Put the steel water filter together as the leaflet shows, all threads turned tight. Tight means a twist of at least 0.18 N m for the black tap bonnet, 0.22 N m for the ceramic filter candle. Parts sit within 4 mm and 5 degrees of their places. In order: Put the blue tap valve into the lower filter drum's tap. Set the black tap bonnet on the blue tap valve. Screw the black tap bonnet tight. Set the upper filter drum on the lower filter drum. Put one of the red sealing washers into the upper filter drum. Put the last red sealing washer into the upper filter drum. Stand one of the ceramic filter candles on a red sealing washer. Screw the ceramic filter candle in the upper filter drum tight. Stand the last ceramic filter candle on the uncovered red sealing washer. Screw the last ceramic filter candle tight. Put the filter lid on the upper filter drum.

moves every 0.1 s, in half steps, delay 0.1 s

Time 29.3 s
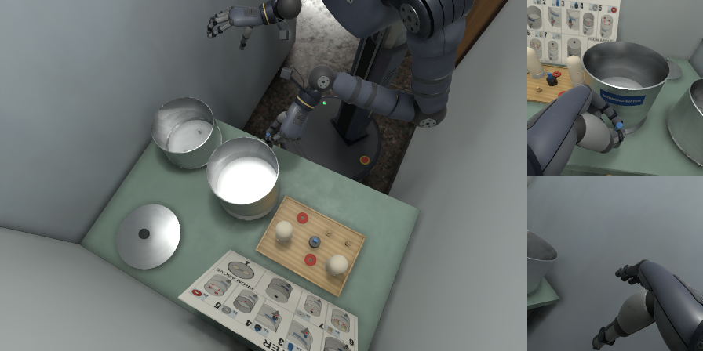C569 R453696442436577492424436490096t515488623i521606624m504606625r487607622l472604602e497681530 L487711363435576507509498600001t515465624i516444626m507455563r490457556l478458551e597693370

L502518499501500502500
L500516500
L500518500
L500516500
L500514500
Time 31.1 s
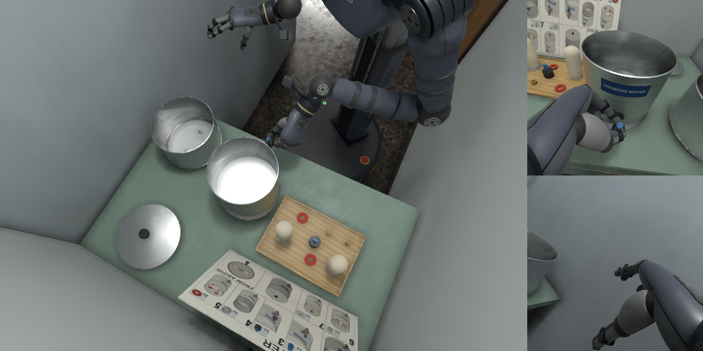C569 R453695442436577492424436490096t515488623i523606624m506606625r490540569l479538566e497681530 L487717363434575508509497600001t515465624i516444626m507455563r490457556l478458551e600692371

Rr500500498l501500498 Lt502489496i502511496
Rr500500498l501500498 Lt501496499i501504499
Rr500500498 Lt500501500i500499500
Rr500500498 Lt500502500i500498500
Lt500503500i499497500
Lt500504500i499496500
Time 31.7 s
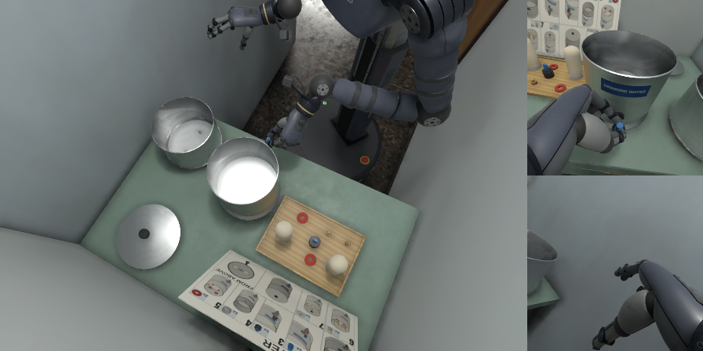C569 R453695442436577492424436490096t515488623i523606624m506606625r490540567l479539560e497681530 L487717363434575508509497600004t515467624i516442626m507455563r490457556l478458551e600692371

Lt500508500i499490500m500502503r500502504l500502504
Lt500505500m500501503l500501503
Lm500501507r500502507l501502505
Lm500500505r500500504
Lr500500504l500500502
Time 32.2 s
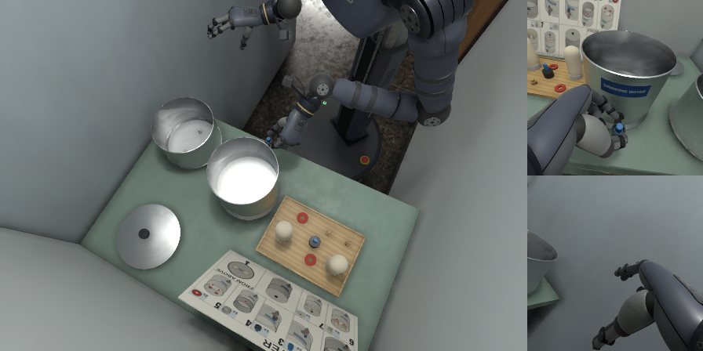C569 R453695442436577492424436490096t515488623i523606624m506606625r490540566l479539560e497681530 L487717363434575508509497600015t515474624i515432626m507456567r490459560l478460554e600692371

Lm500500502l500500502
Lm500500502r500500502
Lm500500502r500500502l500500502
L503498500m499500502l500500502
L507482499m499500502r500501501e504496489
L513464497
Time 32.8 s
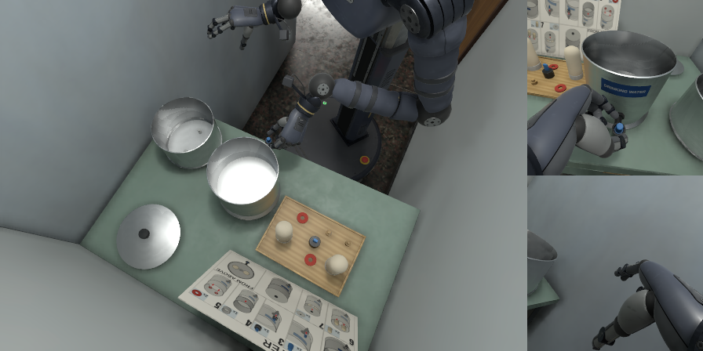C569 R453695442436577492424436490096t515488623i523606624m506606625r490540566l479539560e497681530 L487717364434575508509497600016t515475624i515431626m506457573r490459566l478461559e600692371

L518450497498502497500
L520442497493504491500
L516440498482504476500
L510442500473504465500e432524500
L504448499468502462500e413524502
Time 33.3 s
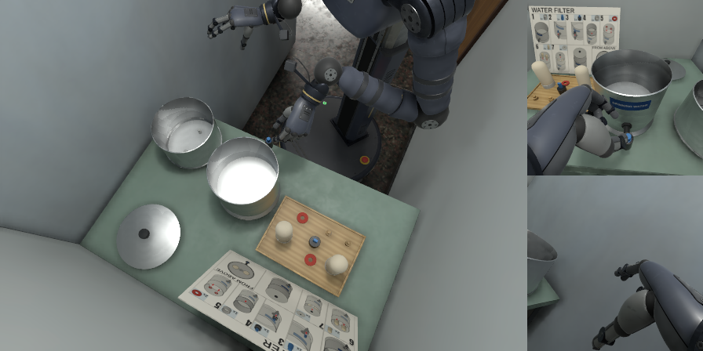C569 R454695442436577492424436490096t515488623i523606624m506606625r490540566l479539560e497681530 L492703362444582502511505599016t515475624i515431626m506457574r490460566l478461559e598693369

L502452499463502463500e415522520
L499454498462504461500e420518534
L498454497463506463500
L495456491465514464500e431504495
L492458483469520463500e446502496
